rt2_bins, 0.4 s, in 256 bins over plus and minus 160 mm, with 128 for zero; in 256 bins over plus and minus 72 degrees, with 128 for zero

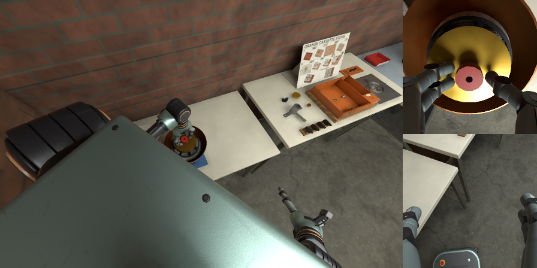R 347 -228 312, 71 -1 -70, -7 -100 -6, 126, tips 0 -75 145, 12 74 147, -12 74 147. L 335 312 237, 0 0 -100, 93 -36 0, 40, tips 0 29 145, 12 -28 147, -12 -28 147. Base. Camera 104 39 916, 39 29 -87, 59 -81 0

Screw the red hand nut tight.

0 128 128 128 128 128 128 0 128 128 128 128 128 128 128 128 128 128 128 128 128 128 125 230 128 120 128 128 136 128 128 136 128 128 128 128
